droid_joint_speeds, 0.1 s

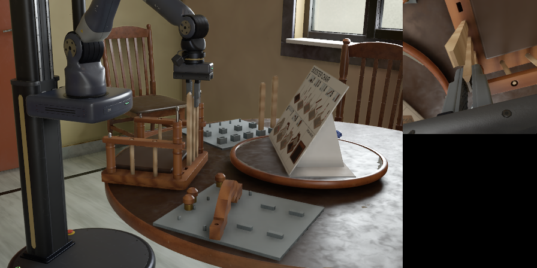R joints 17 43 77 0 60 -114, 542 -145 211, 0 0 -100, -99 -14 0, 9. Torso joints 546. Base. Camera 1131 -1525 535, -36 89 -27, 93 38 1

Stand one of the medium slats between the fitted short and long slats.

[0.00, -0.08, -0.01, 0.00, 0.08, 0.00, 1.00, -0.001, 0.000, 0.000, 0.00]
